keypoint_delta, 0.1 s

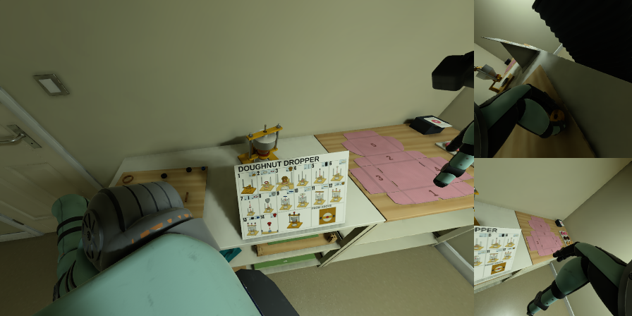R 300 172 160, 0 100 0, 79 0 61, 81, tips 13 -10 103, 18 89 104, 3 90 105. L -463 628 264, 0 100 0, -99 0 -10, 19, tips 13 -23 104, 18 -55 105, 3 -55 105. Base. Head 52 41. Camera 654, -3 69 73, 100 4 0

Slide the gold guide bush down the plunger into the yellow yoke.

R500500500500500500500500500 L504493503515500500485500499t500494499i500505499m500502499 B500500500
